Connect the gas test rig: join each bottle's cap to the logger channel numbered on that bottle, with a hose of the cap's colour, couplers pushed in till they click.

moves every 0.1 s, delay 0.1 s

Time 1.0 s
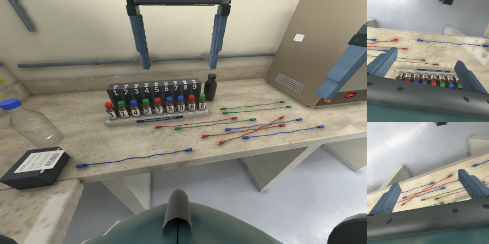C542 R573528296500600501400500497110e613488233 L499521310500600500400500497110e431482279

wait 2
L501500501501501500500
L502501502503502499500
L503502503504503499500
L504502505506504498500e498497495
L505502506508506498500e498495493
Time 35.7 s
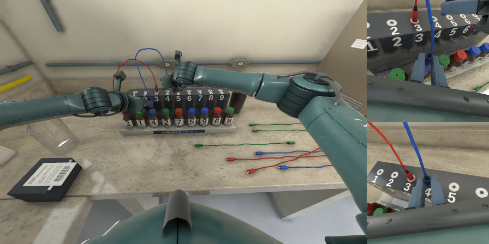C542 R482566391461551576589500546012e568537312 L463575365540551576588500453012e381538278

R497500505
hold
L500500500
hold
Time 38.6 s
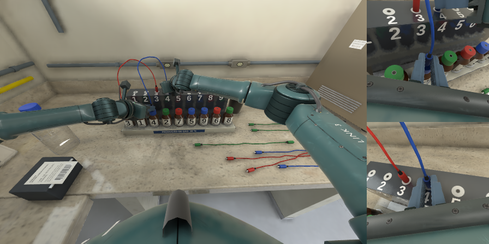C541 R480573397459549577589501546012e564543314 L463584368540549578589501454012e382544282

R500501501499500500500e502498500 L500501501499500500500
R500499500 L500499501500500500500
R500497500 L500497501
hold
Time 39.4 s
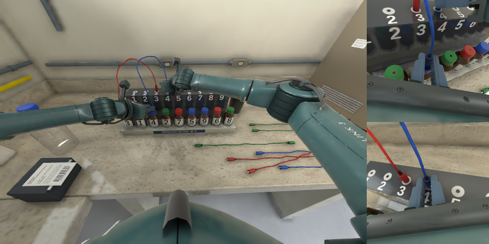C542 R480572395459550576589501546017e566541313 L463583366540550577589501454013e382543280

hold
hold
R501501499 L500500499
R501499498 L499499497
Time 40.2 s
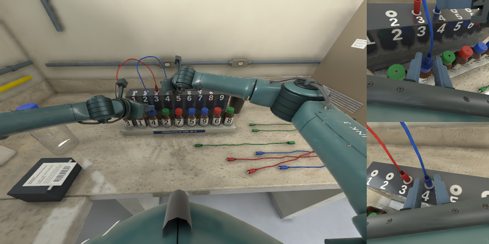C542 R482570393459550577589501546023e568540312 L462580364540549577589501454023e380542278

R520489463499500499500 L493485485500501501500
R524492455 L493486486499501502500
R527494449499499499500 L493487487498501503500
R528494447499499498500e538494484 L494487488498502503500
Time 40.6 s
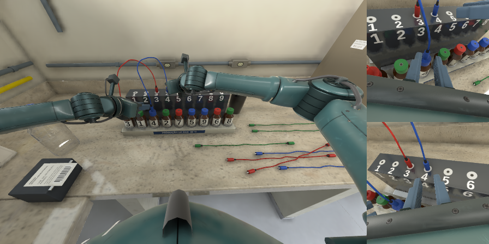C542 R489566378460551576589501546023e581538309 L459575358540550577588502453023e377538272

R526496452499498497500e531489484 L496490488497503505500
R520498460497497495500 L499494488495504508500
R513500474495495493500 L503500488492507512500
R507502486494494490500 L506507489489510517500
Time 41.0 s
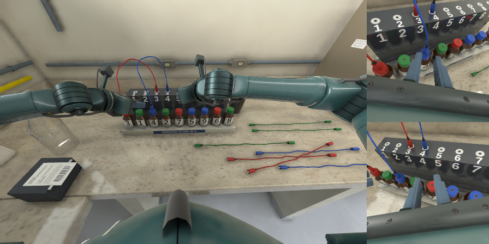C542 R500563358460554574587498549023e595534303 L457569353539557573586506449023e375533269

R503503494493493488500 L507511490487511520500e516478519
R501503497492492487500 L508512489486512521500e520477522
R501503498492492487500 L508512488486513522500e524479524
R501503498493492488500 L507512488486512521500e526482524
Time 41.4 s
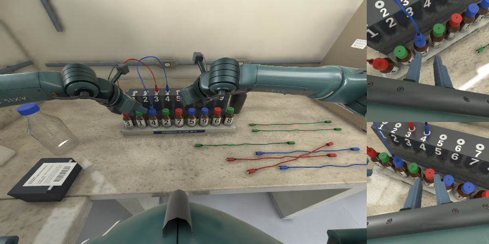C542 R502564354462566565581490558023e595529302 L460573348530578555574517435023e381525276

R501502498494493489500 L507511489486511520500
R501502498494494489500 L506510490488511519500
R501501498495495491500 L504507492491509515500
R500501499496496494500 L502505495494506510500
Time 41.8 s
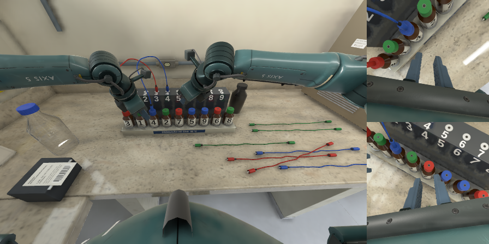C542 R502564353468578554572483567023e591524303 L463578343512593534555522419023e392518286

L501502498497502505500
L501501499
hold
hold
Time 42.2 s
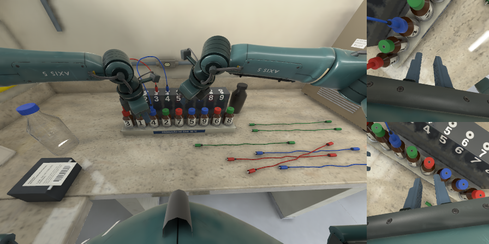C542 R502564353471581550569481570023e590523304 L464579342505596528548522415023e397517289

hold
B500498500
B500496500
B500493500
B501490500
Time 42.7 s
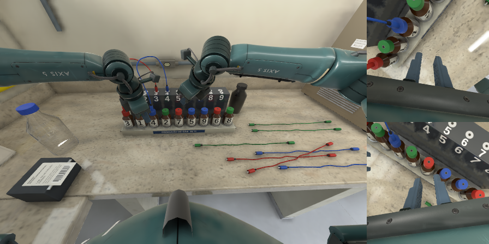C542 R502564353471581550569481570023e590523304 L464579342505596528549522416023e397517289

B502486500
B502483500
B502481500
B502478500
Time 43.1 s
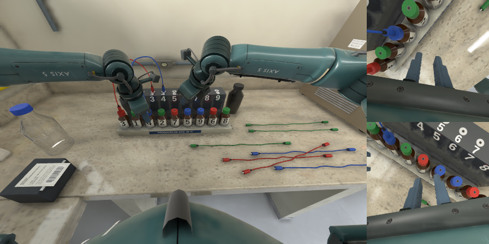C542 R502564353471581550569481570023e591523304 L464579342505596528549522416023e398517289

B502476501
B502473501
B502471500
B503469500
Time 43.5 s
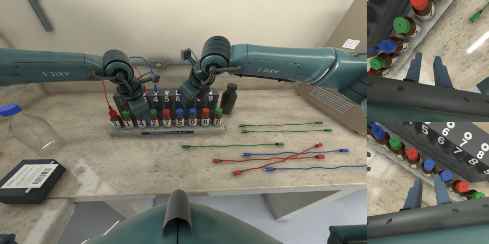C542 R502564353471581550569481570023e591523304 L464579342505596528549522416023e398517289

B503467500
B503465501
B503464500
B504462500
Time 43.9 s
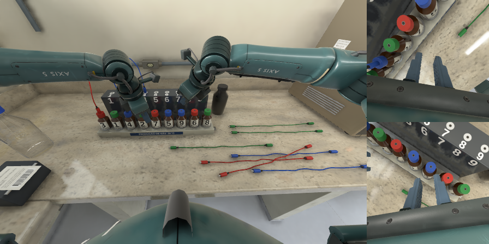C542 R502565353471581550569481570023e590523303 L464579342505596528549522416023e397517289

B504462500
B504461501
B504460501
R500500499 B504459501
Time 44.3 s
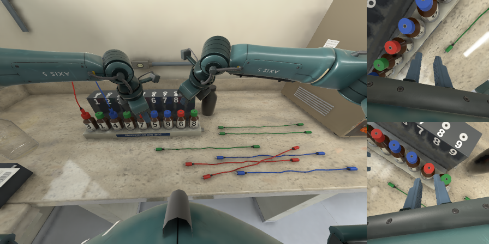C542 R502565353471581550569481570023e590523303 L464579342505596528549522416023e397517289

B504459500
B503460500
B503460500
B504460501
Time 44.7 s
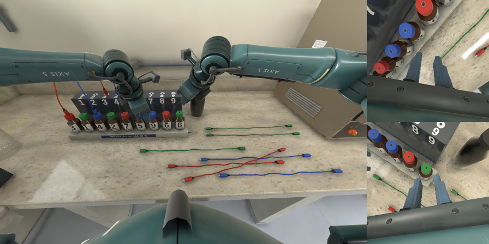C542 R502565352471581550569481570023e590523303 L464579342505596528549522416023e396517289

B504461501
B504463500
B503464500
B503465500
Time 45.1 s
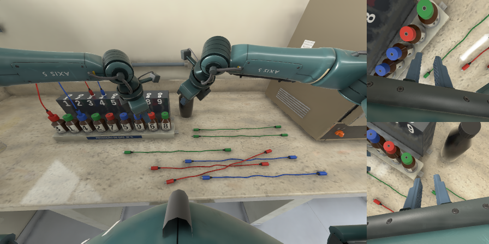C542 R502565352471581550569481570023e590523303 L464579342505596528549522416023e396517289

B503466501
B503469500
B503471500
B503473500
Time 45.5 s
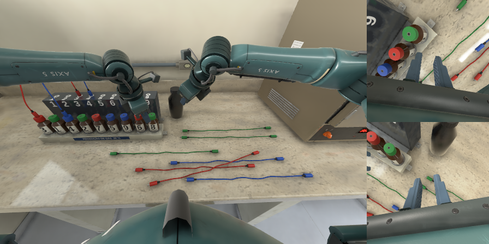C542 R502565352471581550569481570023e590523304 L464579342505596528549522416023e396517289

B502475501
B502478501
B502481500
B502483500
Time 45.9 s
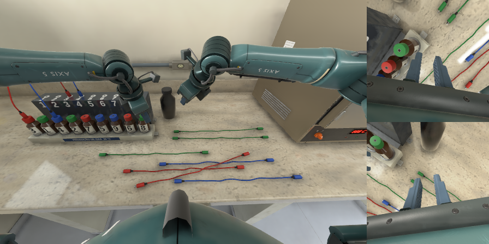C542 R502565352471581550569481570023e590523304 L464579342505596528549522416023e396517289

B501486500
B501489500
B500492500
B500495500
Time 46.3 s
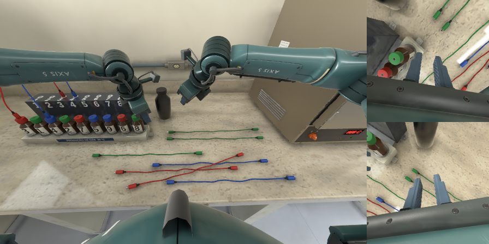C542 R502565352471581550569481570023e590523304 L464579342505596528549522416023e396517289

hold
hold
hold
hold
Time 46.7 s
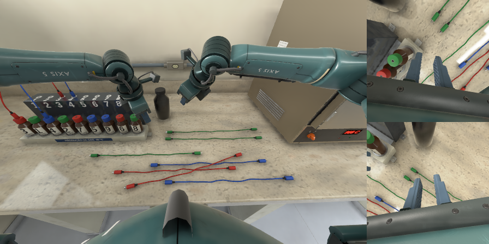C542 R502565352471581550569481570023e590523304 L464579342505596528549522416023e397517289

hold
R509503501498498497500 L502502501499501502500
R520507502496496493500 L505504503497502504500
R536512505493493488500 L510508507495504507500
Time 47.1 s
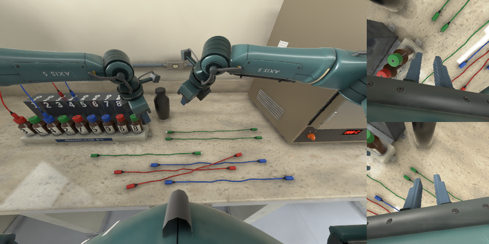C542 R504565353471582549568481571023e591524303 L464579342504596528548522415023e397517289

R549516506491490484500 L513510509494506510500
R557518507489488481500 L515512510492507512500
R560518507488487480500 L515512510492507513500
R561518507488487479500 L515512511492508513500
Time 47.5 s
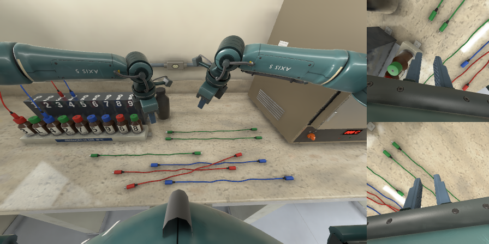C542 R522571355485592536553477582023e597525300 L469583345493598519539520410023e409516297

R562518507488487479500 L516512511492508512500
R561518508488487479500e504500497 L516512511492507512500
R560519508489488480500e503500498 L515512511492507512500
R554520507490489482500 L513513510493507511500
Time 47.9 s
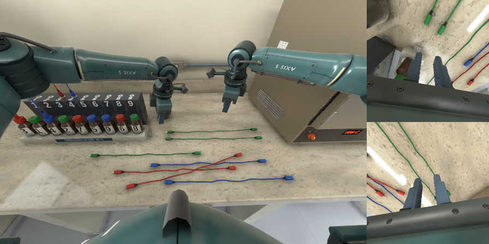C542 R545578357505598520532479592023e600526298 L475587349479597509527515405023e427519304

R547523506491490484500 L511516508495506510500
R539526506493492486500 L510519507496505508500
R534529506494493488500 L509520507496504507500
R532530505494493489500 L508520506496504507500
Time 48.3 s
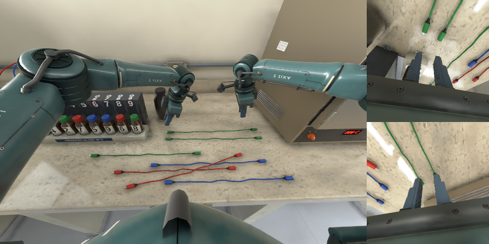C542 R569589361529595508511488599023e600529299 L481595354463593502515508401023e443526308

R532530505494493490500 L508521506496504506500
R530528505495494490500 L507520506496504506500
R527526504495494491500 L507518506497503506500
R520520503496495493500 L505514504498502504500
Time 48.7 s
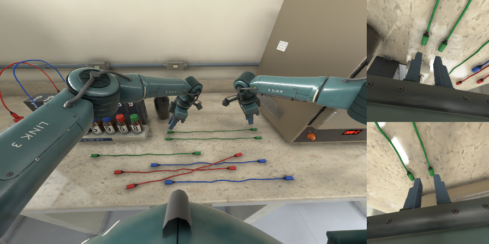C542 R583602363543590504500496600023e599534300 L484603356454589498509502400023e455535308

R514513503498497495500 L504509502498502502500
R507506501 L501504501499501501500
hold
R500500500
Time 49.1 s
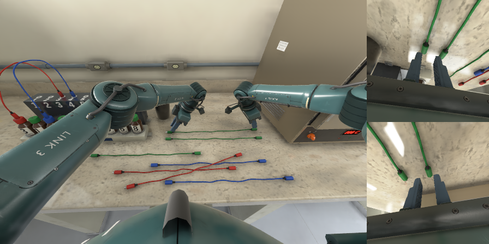C542 R590608364550587502495500600023e598537301 L486608357450587497506500400023e462540307

hold
hold
hold
R503504501 L498504502
R506509501 L495509504500501500500
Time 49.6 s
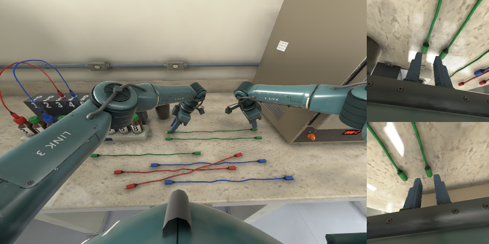C542 R590608364550587502495500600023e599537301 L486608357450587497506500400023e462540307

R509513502 L493513504
R509515502 L492515504500501501500
R506514501 L494514503
R502512501 L498512501501501500500
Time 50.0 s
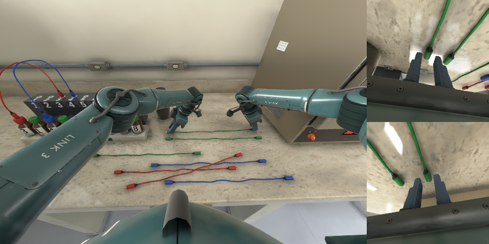C542 R593614364550587502495500600023e599540301 L482613359450586497505500400023e462543307

R500508500 L500509500
R500505500 L500506500
R500503500
hold
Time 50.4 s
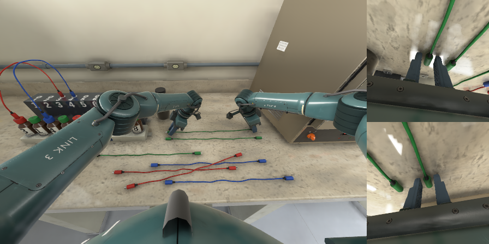C542 R593617364550587503495500600023e598542302 L482616359450586498504501400023e462545307

hold
R500501500499500500477 L500501500499500500477
hold
hold
hold
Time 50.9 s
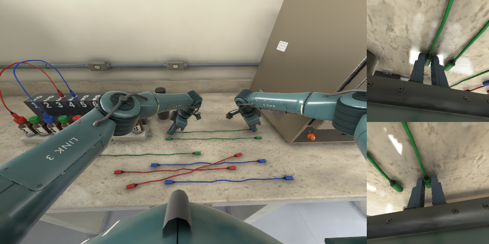C542 R593617365550587502495500600013e598542302 L482616359450586498504500400013e462546307

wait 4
R500500500 L500500500
R500498499 L500498500
R499492498 L500491499501500499500
R496483497501501501500 L500482497
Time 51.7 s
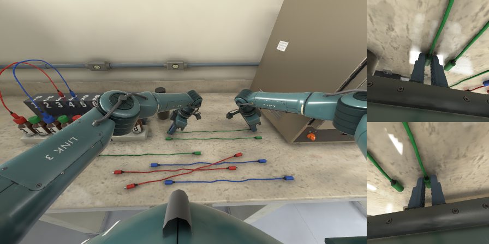C542 R593616364550587502495501600012e598541301 L482616359450586498504500400012e462545307

R488475494502502504500 L495476494502498496500
R476471491503503508500 L488473491503496492500
R463470488504505513500e509483492 L477470488506493487500
R452470487505507518500e509484491 L469470485508491483500
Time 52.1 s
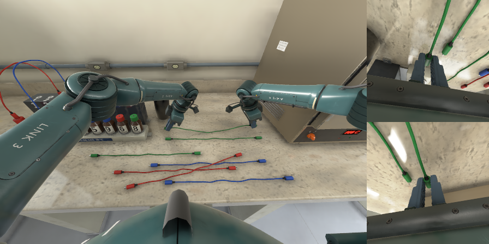C542 R586606361543590503499497600012e601537299 L479606356457590500508504400012e451536309

R446470485506508521500 L464470484509490480500e417466483
R443470485507508522500 L462470484510490479500
R442471485507508522500 L462470484510490479500
R442472486507508522500 L462471485510491479500
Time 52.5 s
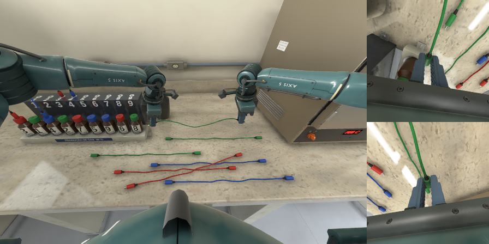C542 R563593355515598509512489599012e605531296 L464593350484598510525514404012e418521302

R440474488507508522500 L461473487510491480500
R439479491506507521500 L459477490509491481500
R437484494506507520500e491499507 L457481493508492482500
R436488496506507518500e487499510 L456485495508492483500
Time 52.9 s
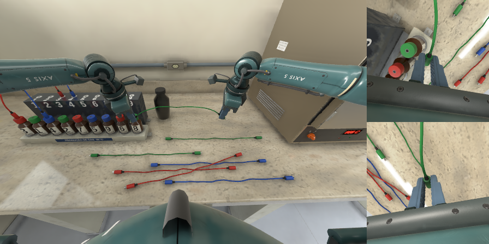C542 R537582351486597519528486595012e605530295 L447582345510596524542518411012e388521283

R434490497506506518500e482500513 L455486496508492483500
R434491497506506518500 L454487497508492483500
R434490498506507518500 L454487497508492484500
R434490497506507518500 L454486497509492484500
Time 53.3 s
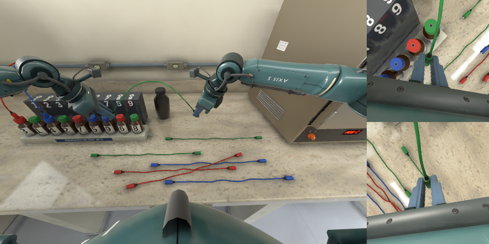C542 R509578349464588530540486590012e598530301 L428576343530588538556516419012e372530261

R435489498506506518500 L453486497509492483500
R435489498506506518500 L453486497508492483500
R436489498506507518500 L454486498508492484500
R437489498506507518500 L454485498508492484500
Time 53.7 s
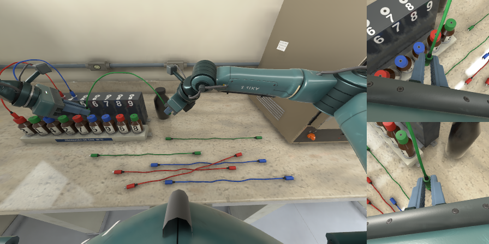C542 R481573348446574540552491585012e586533307 L408570341544573552568510428012e366538242

R442490499506506517500e463512511 L461487501508493485500
R452493501505505514500 L474490507507494488500
R465497504504504510500 L492494517504496491500
R478502507502503506500 L510497526502498495500
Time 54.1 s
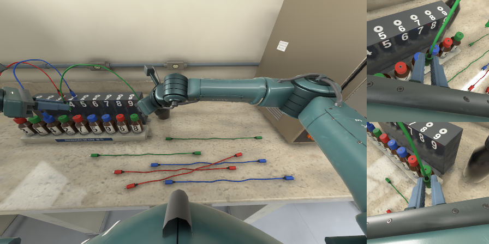C542 R461570348436559549559497581012e570538312 L395565342551558563576504435012e365542233

R486504508501502503500 L522500532501499498500
R490506508501501502500 L527501535501499499500e505489532
R490506508 L528501535501499498500e506488533
R491507508501500501500 L528500535501499498500e508490534
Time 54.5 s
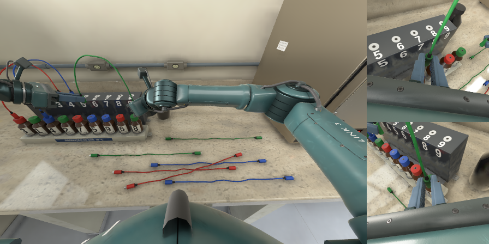C542 R452572351434554552561499579012e563542313 L403565357553554566577501436012e366539244

R491506508501500501500 L527502535501499499500e510492534
R490506508500501502500 L527502535501499499500e513491537
R490505508500501502500 L527501534501499499500e514494535
R491505507 L526500533501499499500e515496532
